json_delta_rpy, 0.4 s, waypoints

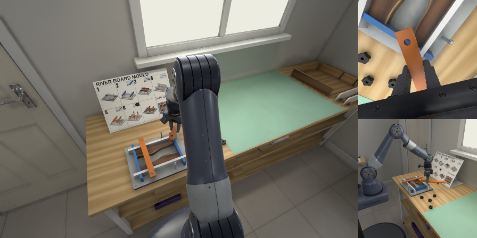R 537 -103 880, 1 0 -100, 67 74 1, 26. Base. Camera 15 119 1524, 64 -30 -71, -42 -91 0

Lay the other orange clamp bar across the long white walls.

{"arm": {"position": {"x": -70.3, "y": 44.8, "z": -0.8}, "rotation": {"roll": -0.1, "pitch": 0.0, "yaw": 24.5}, "grip": 0.00}, "base": {"forward": 0.1, "left": 0.0, "turn_left": 0.0}}
